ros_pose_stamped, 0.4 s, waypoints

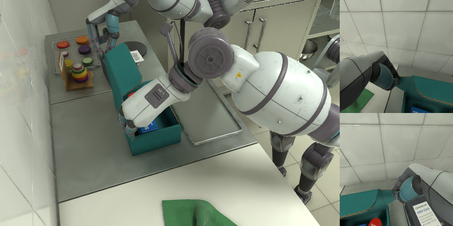R 802 -345 187, 27 40 -88, 77 -63 -5, 0, tips 23 50 153, 29 66 155, 9 56 79. L 862 -41 185, 11 -47 -87, -95 -30 5, 0, tips 21 -50 153, 26 -66 154, 9 -55 80. Base. Camera 1026 397 670, -37 -60 -71, -85 53 -1
right_pose: {position: {x: 0.8024, y: -0.3446, z: 0.1865}, orientation: {x: -0.878, y: -0.410, z: -0.212, w: 0.129}}
right_gripper: {position: 0.0000}
right_thumb: {thumb_x: 0.0226, thumb_y: 0.0502, thumb_z: 0.1527}
right_index: {index_x: 0.0292, index_y: 0.0660, index_z: 0.1548}
right_middle: {middle_x: 0.0090, middle_y: 0.0560, middle_z: 0.0786}
left_pose: {position: {x: 0.8623, y: -0.0405, z: 0.1854}, orientation: {x: 0.785, y: -0.566, z: 0.188, w: 0.166}}
left_gripper: {position: 0.0000}
left_thumb: {thumb_x: 0.0205, thumb_y: -0.0499, thumb_z: 0.1527}
left_index: {index_x: 0.0259, index_y: -0.0663, index_z: 0.1544}
left_middle: {middle_x: 0.0087, middle_y: -0.0549, middle_z: 0.0798}
base: {forward: 0.0000, left: 0.0000, turn_left: 0.000}

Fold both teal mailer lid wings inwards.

right_pose: {position: {x: 0.7904, y: -0.3416, z: 0.1865}, orientation: {x: -0.946, y: -0.208, z: -0.226, w: 0.101}}
right_thumb: {thumb_x: 0.0273, thumb_y: 0.0723, thumb_z: 0.1436}
right_index: {index_x: 0.0287, index_y: 0.0444, index_z: 0.1448}
right_middle: {middle_x: 0.0091, middle_y: 0.0557, middle_z: 0.0786}
left_pose: {position: {x: 0.8502, y: -0.0389, z: 0.1850}, orientation: {x: 0.890, y: -0.380, z: 0.209, w: 0.142}}
left_thumb: {thumb_x: 0.0247, thumb_y: -0.0719, thumb_z: 0.1447}
left_index: {index_x: 0.0282, index_y: -0.0459, index_z: 0.1450}
left_middle: {middle_x: 0.0087, middle_y: -0.0557, middle_z: 0.0780}
base: {forward: -0.0001, left: 0.0000, turn_left: 0.000}
